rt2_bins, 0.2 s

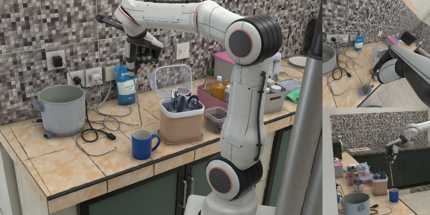R 437 -388 344, 17 -10 -98, -21 -98 6, 0, tips 22 54 177, 24 77 178, 9 62 97, -14 59 86, -30 57 78. Camera 98 855 836, 17 -88 -44, -98 -20 3

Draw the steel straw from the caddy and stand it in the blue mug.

0 128 128 128 128 128 128 255 128 128 128 128 128 128 128 128 128 128 128 128 128 128 128
